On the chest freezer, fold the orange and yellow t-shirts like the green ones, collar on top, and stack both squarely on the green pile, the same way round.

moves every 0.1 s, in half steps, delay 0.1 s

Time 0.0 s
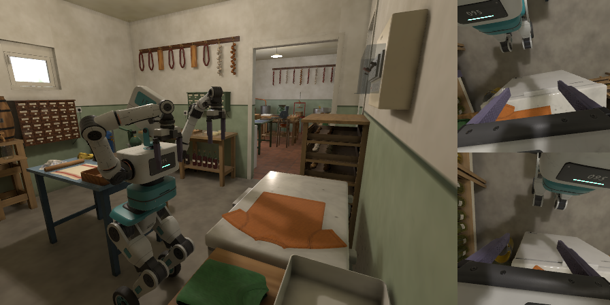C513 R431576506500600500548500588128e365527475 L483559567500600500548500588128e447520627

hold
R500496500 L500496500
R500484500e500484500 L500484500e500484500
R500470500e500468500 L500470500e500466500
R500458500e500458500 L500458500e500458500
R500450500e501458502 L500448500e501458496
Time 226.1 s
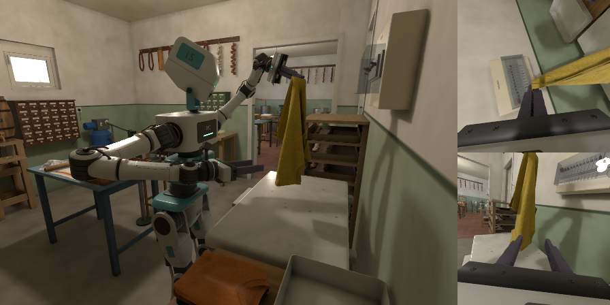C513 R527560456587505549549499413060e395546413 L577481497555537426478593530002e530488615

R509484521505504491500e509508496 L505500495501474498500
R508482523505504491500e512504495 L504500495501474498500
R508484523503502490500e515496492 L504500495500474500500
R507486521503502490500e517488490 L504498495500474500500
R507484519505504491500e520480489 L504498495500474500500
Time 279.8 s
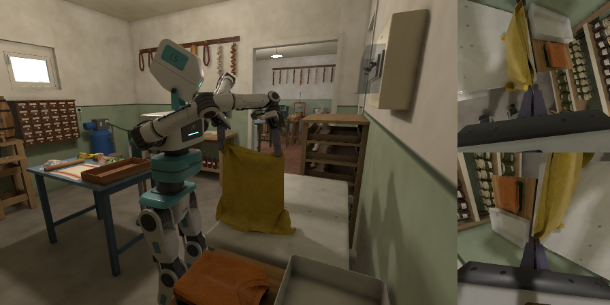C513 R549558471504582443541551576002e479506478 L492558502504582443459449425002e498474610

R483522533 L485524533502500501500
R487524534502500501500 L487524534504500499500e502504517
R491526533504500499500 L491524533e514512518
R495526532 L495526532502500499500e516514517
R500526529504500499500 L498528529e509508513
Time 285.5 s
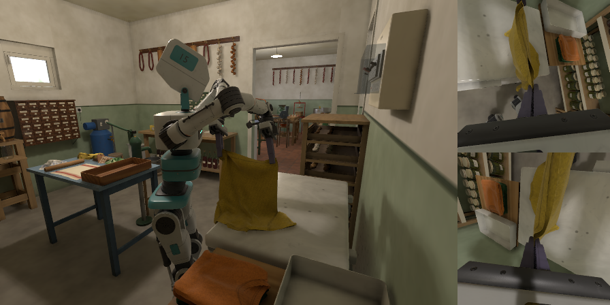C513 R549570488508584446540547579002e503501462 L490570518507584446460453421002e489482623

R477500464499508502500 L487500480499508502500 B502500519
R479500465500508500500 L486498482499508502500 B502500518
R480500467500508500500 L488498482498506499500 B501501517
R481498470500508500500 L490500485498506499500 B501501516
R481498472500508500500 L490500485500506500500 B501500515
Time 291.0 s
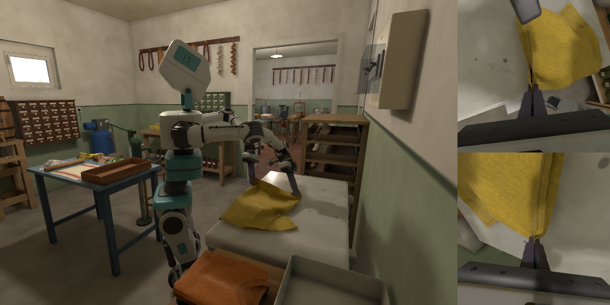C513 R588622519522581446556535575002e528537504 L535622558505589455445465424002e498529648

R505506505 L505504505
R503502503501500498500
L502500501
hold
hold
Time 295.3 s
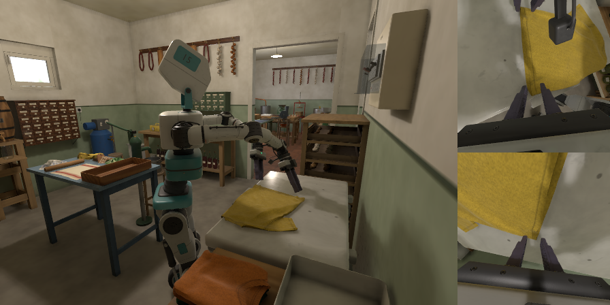C513 R594621533533584458561515578036e528537507 L547620574501589454440464429035e495535654

R485470519514512508497 L507464521514528494500
R482466520514514508497 L504462522514528494500e507466483
R476464520516514509500 L504460524514528494500
R471458521516512509500 L501456527514528495500
R469456521516512509500 L498454529514526495500
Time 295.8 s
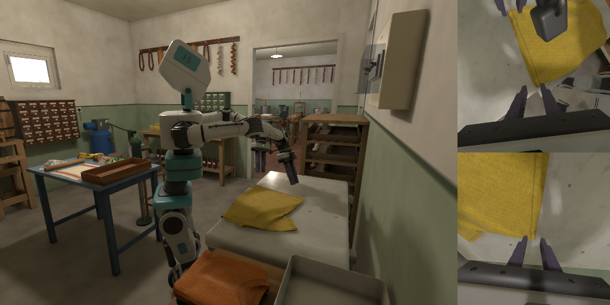C513 R588611539523592468569507572033e528529503 L549609581496595468419479445035e496526650

R466454524516514509500 L497452534514526494500
R462450527516514509500 L493450540514528494497
R459448530516512509500 L494448546514528495500
R454448533514512510500 L491448554514528495500
R451444536514514510500 L489448561514526494500
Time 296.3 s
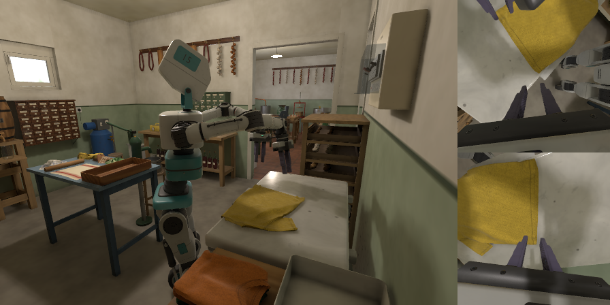C513 R579599546514597480576503565033e527523498 L547596591495598481407488464035e494519651

R450444538516514509500 L487448569512526493500
R450446540514512508500 L486452575512526495500
R453452541512510508500 L486456575511524497500
R458460540512508508500 L486464573511520497500e468480524
R463464536511508507500e493480502 L488472567509516496500e469482523
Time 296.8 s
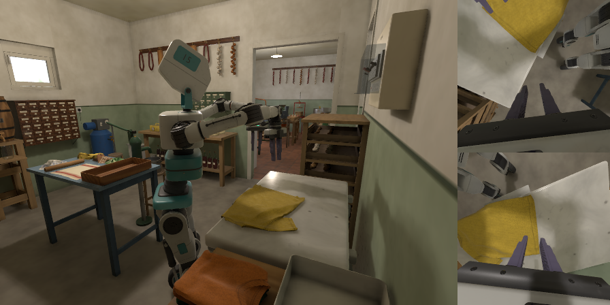C513 R564583558504600494584500555033e525516496 L544581612498600494401498489032e483511661

R472470527507508504500 L489478555507512498500
R477478523505506504500 L492482545506510500500
R485488517505502504500 L495490532504506499500
R491494510 L499494520502504499500
R496496505 L499496510502502501500
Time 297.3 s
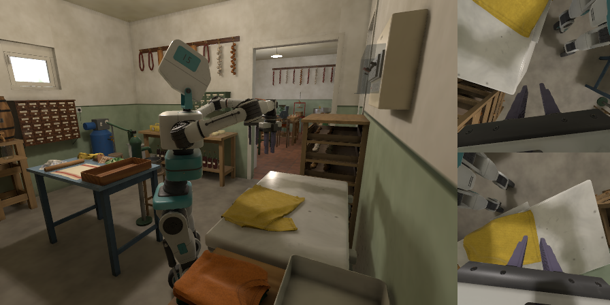C513 R558576564500600500586500551033e524513497 L541576625500600499400500499032e478510666

R499498502500502500500 L499498502
hold
R501502498500500500500
B500500499
R500500500 B500500493
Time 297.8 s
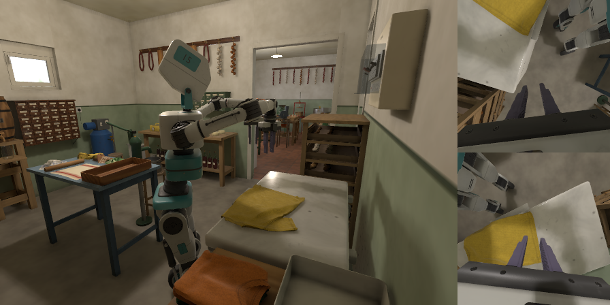C513 R557576565500600500587500550033e524513497 L541576625500600500400500500032e478510665

B500500480
R501500498 B500500466
R501500496 L501500496 B500500453
R501500496 B500500443
L501500498 B500500435
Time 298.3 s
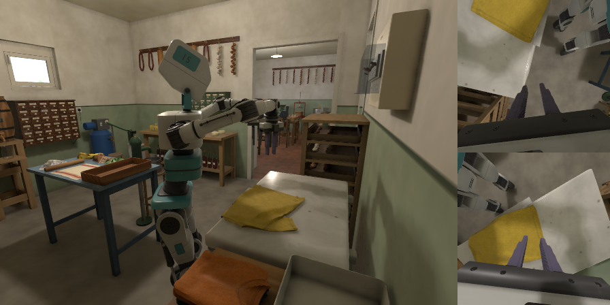C513 R558576552500600500591500541033e519513488 L548576614500600500400500509032e489510660

B500500430
L501500498 B500500429
B500500430
B500500434
B500500441
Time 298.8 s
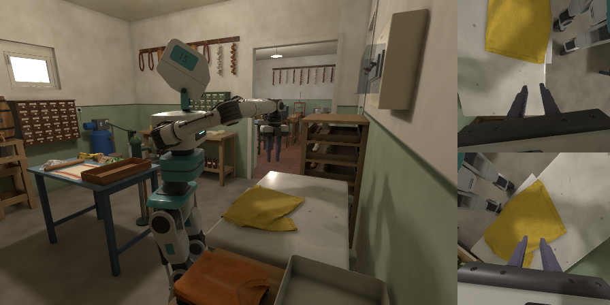C513 R553576514500600500599500513033e495513463 L562576576500600500407500538032e520510635

B500500451
B500500463
L501500504 B500500476
R501500502 B501500490
R501500504 B508500499
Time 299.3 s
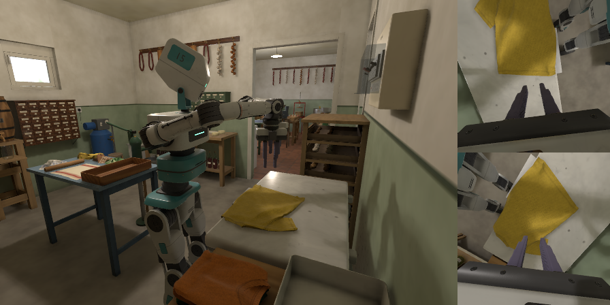C513 R546576496500600500600500498033e484513455 L564576556500600500414500551032e530510623

B521500501
B531500501
L505504497 B531500500
B519500500
hold
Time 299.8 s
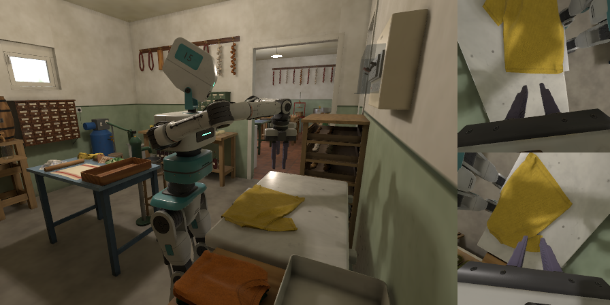C513 R558576492500600500600500499033e494513451 L575576552500600500414500551032e541510620

hold
hold
hold
hold
hold
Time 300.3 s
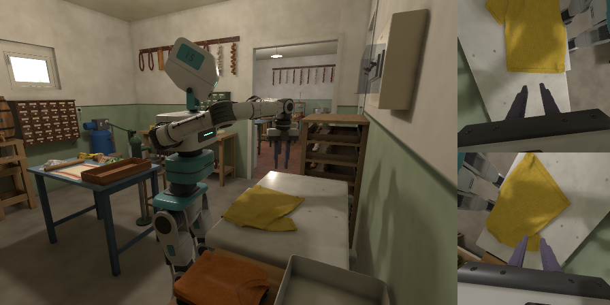C513 R558576492500600500600500499033e496513451 L576576552500600500414500551032e542510619

hold
R500506500 L500506500
R500518500e500516500 L500518500e500516500
R500532500e500534500 L500532500e500534500
R500544500e500544500 L500544500e500544500
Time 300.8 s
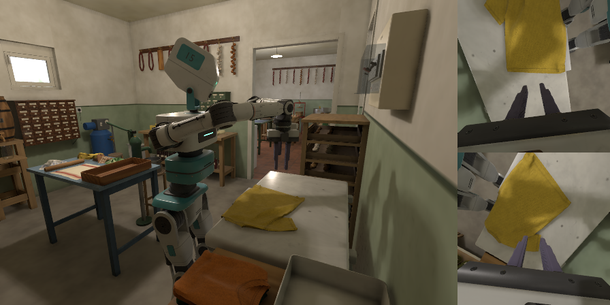C513 R558579492500600500600500499033e496517451 L576579552500600500414500551032e542514619

R500552500e501546498 L502552501e502546501
R500548500e501544498 L500548500e502542501
R500538500e500538500 L500538500e500538500
R500536500e499538502 L500536500e500538500
R500538500e500540500 L500538500e500540500
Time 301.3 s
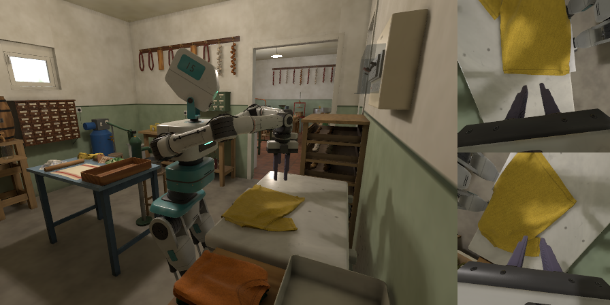C513 R558591492500600500600500499033e496529451 L576591552500600500414500551032e542525619

R500538500e500538500 L500538500e500540500
R500534500e499536502 L500534500e498536499
R500522500e499528504 L500522500e498528499
Re499514502
hold
